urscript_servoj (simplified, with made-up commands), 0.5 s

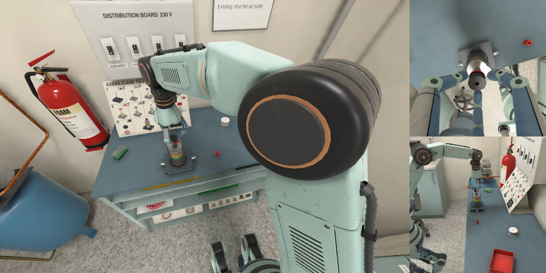R joints -29 17 78 -5 75 166, 454 242 184, 0 1 -100, -72 -69 -1, 43, tips 0 -30 146, 25 15 147, -26 15 147. Torso joints 161. Base. Head -11 46. Camera 60 194 573, 68 -14 -72, -20 -98 0
servoj([-0.5103, 0.2937, 1.3552, -0.0944, 1.3164, 2.9049])
rq_move(178)
set_thumb([0.000, -0.030, 0.146])
set_index([0.025, 0.015, 0.147])
set_middle([-0.026, 0.015, 0.147])
set_torso([0.161])
set_base([0.000, 0.000, 0.0000])
set_head([-0.2005, 0.8008])

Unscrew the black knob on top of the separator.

servoj([-0.5104, 0.2938, 1.3551, -0.0947, 1.3167, 2.9017])
rq_move(200)
set_thumb([0.000, -0.022, 0.146])
set_index([0.017, 0.010, 0.147])
set_middle([-0.023, 0.013, 0.146])
set_head([-0.2033, 0.8004])
